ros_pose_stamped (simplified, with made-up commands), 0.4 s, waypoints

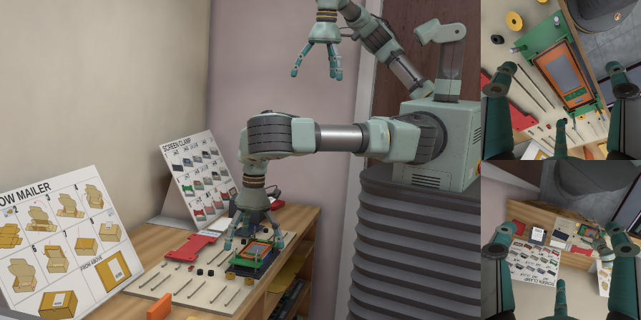R 382 2 512, 0 0 -100, 0 100 0, 142, tips 0 -82 147, 71 41 147, -71 41 147. L 417 297 72, -2 -1 -100, -97 -23 2, 142, tips 0 83 147, 70 -41 147, -70 -41 147. Base. Camera -282 1517 577, 51 -84 -20, -85 -53 6
right_pose: {position: {x: 0.3816, y: 0.0016, z: 0.5118}, orientation: {x: -0.001, y: -1.000, z: 0.001, w: 0.002}}
right_gripper: {position: 0.1421}
right_thumb: {thumb_x: 0.0000, thumb_y: -0.0818, thumb_z: 0.1467}
right_index: {index_x: 0.0707, index_y: 0.0408, index_z: 0.1467}
right_middle: {middle_x: -0.0707, middle_y: 0.0408, middle_z: 0.1467}
left_pose: {position: {x: 0.4168, y: 0.2973, z: 0.0723}, orientation: {x: 0.785, y: -0.619, z: -0.005, w: 0.007}}
left_gripper: {position: 0.1421}
left_thumb: {thumb_x: 0.0000, thumb_y: 0.0825, thumb_z: 0.1467}
left_index: {index_x: 0.0704, index_y: -0.0406, index_z: 0.1469}
left_middle: {middle_x: -0.0705, middle_y: -0.0407, middle_z: 0.1469}
base: {forward: 0.0000, left: 0.0000, turn_left: 0.000}

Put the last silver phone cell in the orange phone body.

right_pose: {position: {x: 0.3814, y: 0.0016, z: 0.5118}, orientation: {x: -0.001, y: -1.000, z: 0.001, w: 0.002}}
left_pose: {position: {x: 0.4625, y: 0.2731, z: 0.0976}, orientation: {x: 0.883, y: -0.467, z: -0.012, w: 0.030}}
left_gripper: {position: 0.1278}
left_thumb: {thumb_x: 0.0000, thumb_y: 0.0703, thumb_z: 0.1469}
left_index: {index_x: 0.0606, index_y: -0.0350, index_z: 0.1471}
left_middle: {middle_x: -0.0607, middle_y: -0.0351, middle_z: 0.1471}
base: {forward: 0.0001, left: 0.0001, turn_left: 0.000}
